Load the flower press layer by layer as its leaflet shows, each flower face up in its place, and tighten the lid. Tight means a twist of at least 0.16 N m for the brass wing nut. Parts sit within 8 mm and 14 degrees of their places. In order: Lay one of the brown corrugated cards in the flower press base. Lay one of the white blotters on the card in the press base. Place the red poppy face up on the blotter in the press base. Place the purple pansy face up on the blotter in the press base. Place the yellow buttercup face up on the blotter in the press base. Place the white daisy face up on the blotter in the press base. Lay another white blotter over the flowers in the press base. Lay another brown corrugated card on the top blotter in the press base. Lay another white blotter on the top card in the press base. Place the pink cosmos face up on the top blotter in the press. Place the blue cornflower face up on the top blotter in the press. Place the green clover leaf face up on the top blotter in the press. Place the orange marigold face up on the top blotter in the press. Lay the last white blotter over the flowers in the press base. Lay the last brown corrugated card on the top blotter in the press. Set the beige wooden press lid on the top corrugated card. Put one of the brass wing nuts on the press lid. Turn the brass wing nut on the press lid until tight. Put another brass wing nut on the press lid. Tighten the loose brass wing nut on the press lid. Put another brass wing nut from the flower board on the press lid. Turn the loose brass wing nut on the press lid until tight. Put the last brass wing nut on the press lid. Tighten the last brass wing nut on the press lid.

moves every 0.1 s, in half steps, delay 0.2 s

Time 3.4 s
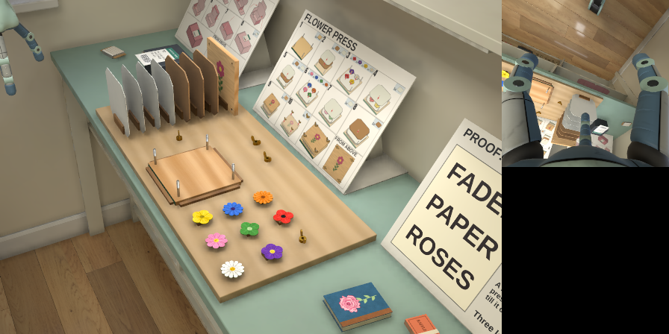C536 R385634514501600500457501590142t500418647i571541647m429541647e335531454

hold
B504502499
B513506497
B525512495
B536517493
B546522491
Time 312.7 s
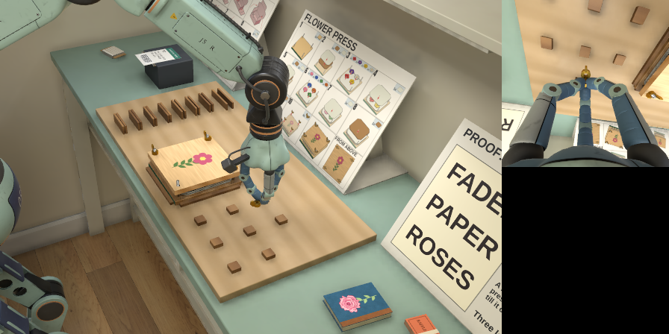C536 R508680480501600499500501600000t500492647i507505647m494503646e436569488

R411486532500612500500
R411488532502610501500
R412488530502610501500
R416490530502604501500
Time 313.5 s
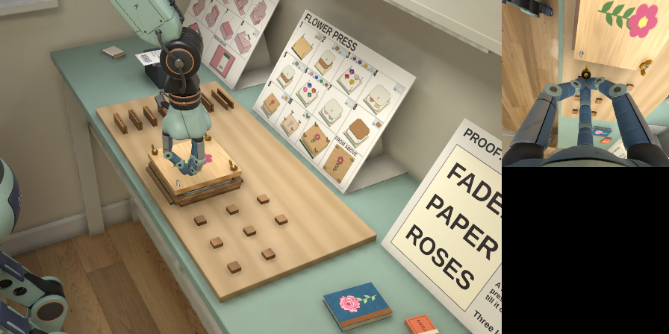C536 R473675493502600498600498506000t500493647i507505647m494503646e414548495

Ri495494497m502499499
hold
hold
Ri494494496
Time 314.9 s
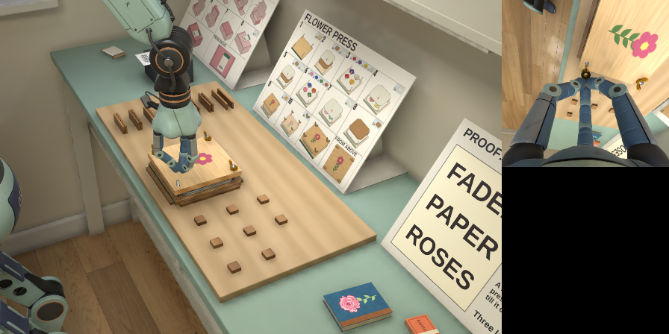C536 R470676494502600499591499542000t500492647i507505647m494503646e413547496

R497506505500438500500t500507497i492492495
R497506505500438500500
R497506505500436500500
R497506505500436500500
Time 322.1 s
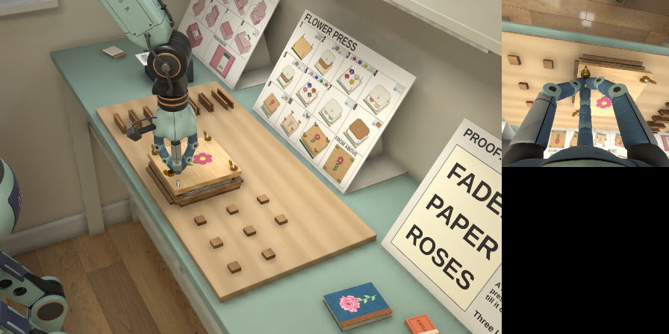C536 R469678497501600502500498600000t500492647i507504647m494503646e414548496

R503504495500562500500
R503504495500562500500
R503504495500564500500
R503506495500564500500
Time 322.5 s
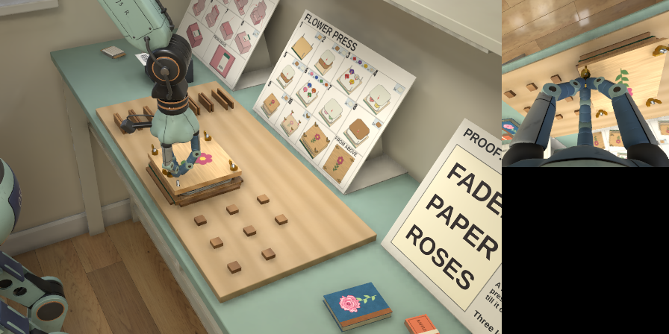C536 R469680496502600502545497589000t500492647i507504647m494503646e415549496

R503506495501562498500
R501504494501562498500
R501504494500562500500
R503506495500562500500
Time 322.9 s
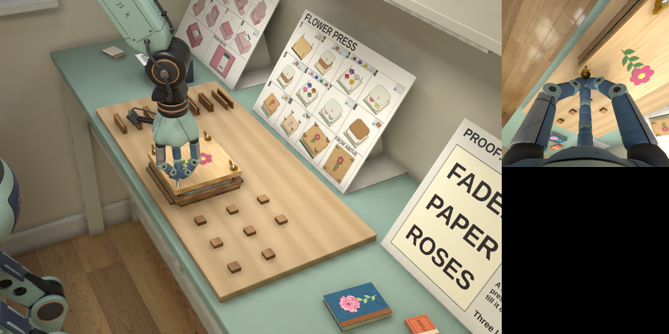C536 R470681495504600501581496558000t500492647i507504647m494503646e416549495

R502506496500558500500
R502504496500556500500
R502504496500542500500
R501502498500526500500
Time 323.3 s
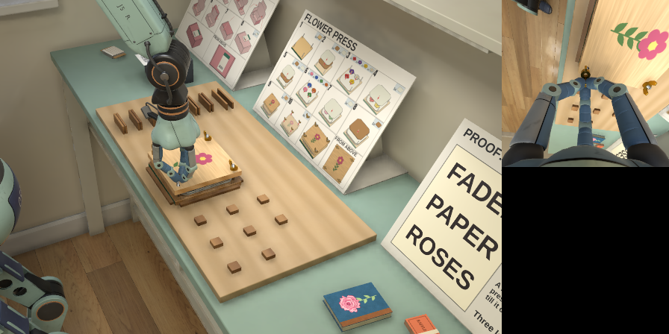C536 R470682494504600500598496517000t500492647i507504647m494503646e417550495

R501502498500512500500i494493496m503499499
R502502501500504500500t500505498i495494497m502499499
R500504500
R497502501i494494496
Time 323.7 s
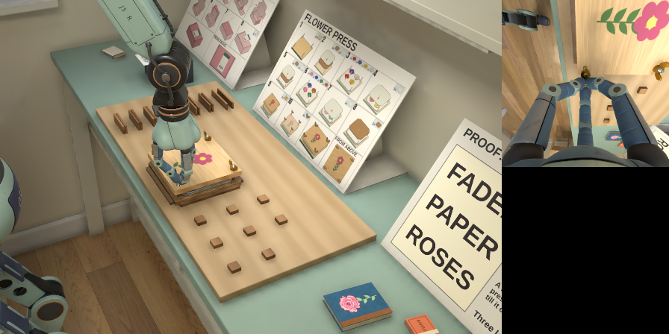C536 R471683493504600499600496499000t500492647i507505647m494503646e417550495

hold
R499500497
R502502496
hold
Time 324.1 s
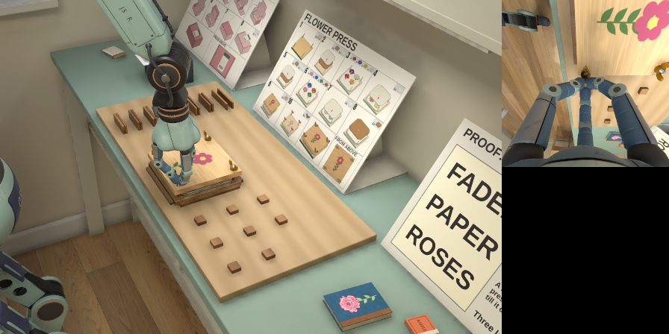C536 R470683494504600499600496499000t500492647i507505647m494503646e417550495

R502502501
R501502503
hold
R497502501
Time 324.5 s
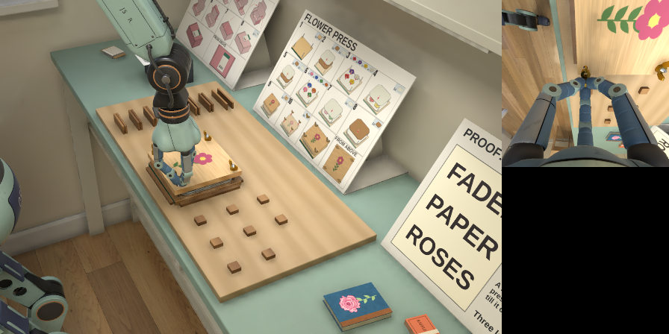C536 R471683493504600499600496499000t500492647i507505647m494503646e418550495

hold
R498502499
hold
R501502498
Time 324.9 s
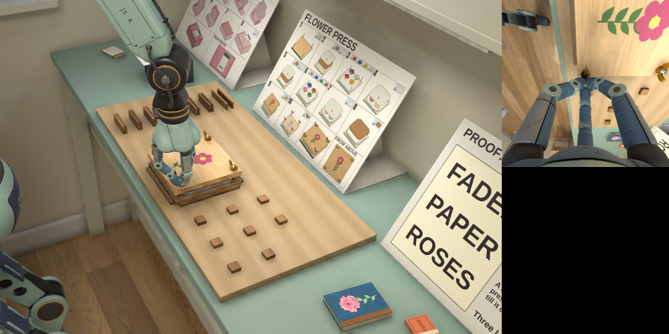C536 R470684493504600499600496499000t500492647i507505647m494503646e418551495

hold
hold
hold
R501506503501500503500
R501512503500504504500
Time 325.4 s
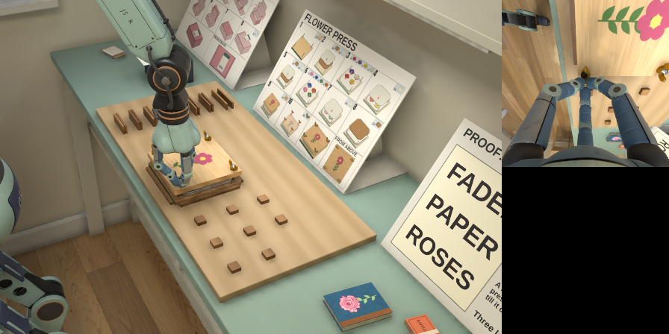C536 R471684493504600499600496499000t500492647i507505647m494503646e418551495

R497510501501526503500
R492504498502554501500
R488502498500582500500
R485502499499600502500t500506497i493493496m503497498
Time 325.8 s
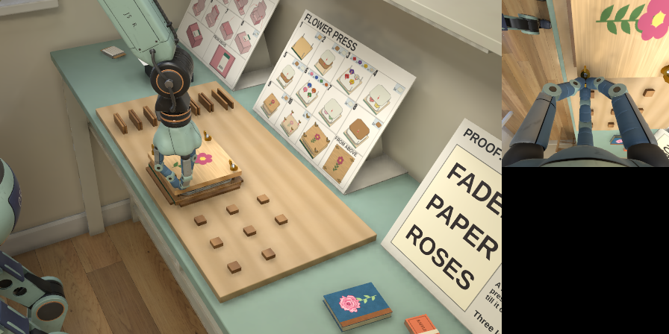C536 R470686493502600499599498486000t500492647i507505647m494504646e419552495

R485500503499606502500t500507496i492493495
R486502506500608500500m504496497
R486502509500606500500m506497496
R488500510500608500500
